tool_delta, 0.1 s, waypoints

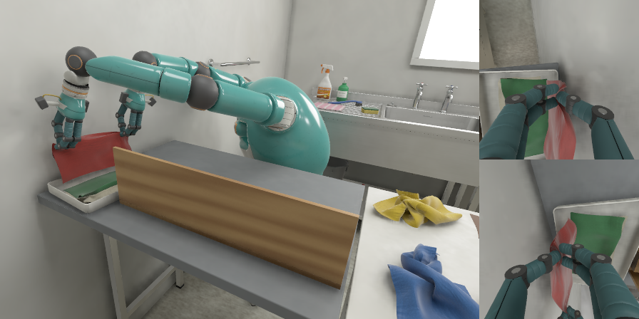R -369 289 889, -35 94 -3, 77 27 -58, 0, tips 0 -6 142, 12 7 145, -12 9 145. L -476 279 723, -38 93 -3, -76 -29 58, 0, tips 0 5 141, 12 -8 144, -12 -8 144. Base. Camera 425, 2 38 92, 100 -5 0

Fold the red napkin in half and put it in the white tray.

R502505516500500500500t500518490i500485492m500483492 L497495518501500499500t500485492i500514493m500513494 B500500500
